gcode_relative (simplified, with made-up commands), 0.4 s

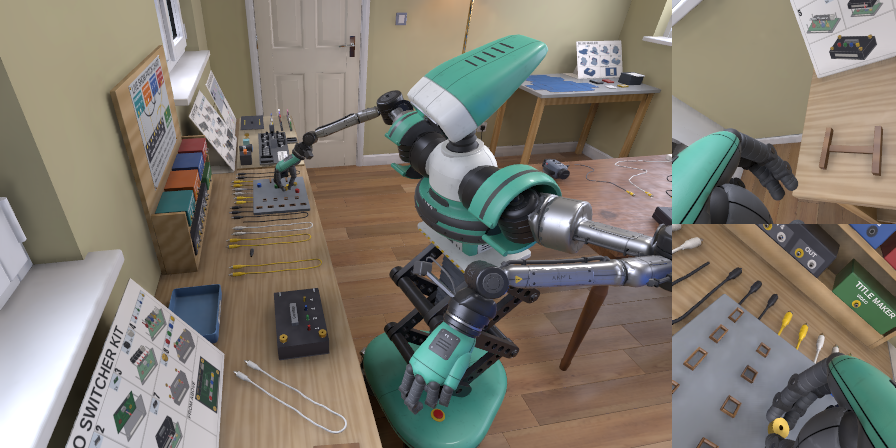R 353 -664 42, 0 0 -100, 98 -20 0, 8, tips 15 36 124, 24 58 125, 7 60 125, -10 40 61, -21 39 55. L 420 431 201, 1 0 -100, -92 -39 -1, 25, tips 15 -27 124, 24 -67 125, 6 -67 125, -10 -40 66, -22 -39 59. Base. Camera 713 768 805, -31 -78 -54, -93 37 1

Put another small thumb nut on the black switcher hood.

T1 G91 G1 X0.1 Y-0.1 Z12.0 A0.0 B0.0 C0.0 S0.0
T1 M100 (ring) 0.1 0.9 -2.5
T1 M100 (little) -1.1 1.1 -3.0
T2 G91 G1 X0.0 Y0.0 Z0.0 A0.0 B0.0 C0.0 S25.4
